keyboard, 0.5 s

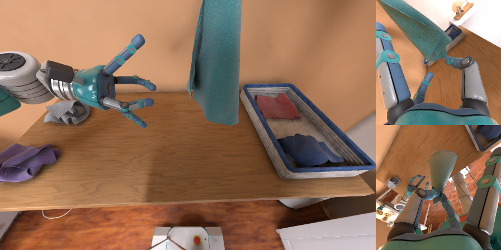R 48 -35 239, -11 99 1, 9 2 -100, 0, tips 0 -5 121, 98 0 106, 0 9 122, -97 0 107. L -82 166 237, 98 20 7, 7 -1 -100, 36, tips 0 25 123, 98 0 107, 0 -25 123, -99 0 106. Base. Head 0 48. Camera 354, 0 74 67, 100 0 0

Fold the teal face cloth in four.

R> x1
